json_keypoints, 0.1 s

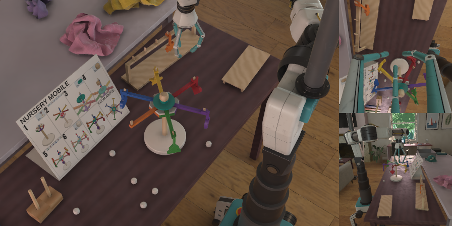R 482 -225 293, 3 -1 -100, -88 48 -3, 47, tips 0 -30 199, 26 15 199, -26 15 199. Base. Camera -123 904 1574, 31 -52 -79, -86 -50 -1
{"arm": {"points": [478.6, -223.7, 413.4, 510.9, -241.1, 294.4, 452.3, -209.4, 292.5], "thumb": [0.0, -29.6, 199.5], "index": [25.9, 14.7, 199.4], "middle": [-26.0, 14.5, 199.1]}, "base": [0.0, 0.0, 0.000]}

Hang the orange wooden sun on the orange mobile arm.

{"arm": {"points": [522.8, -276.7, 395.0, 557.7, -292.2, 276.4, 496.8, -264.2, 273.7], "thumb": [0.0, -29.4, 198.9], "index": [26.2, 14.8, 199.5], "middle": [-26.3, 14.6, 199.2]}}
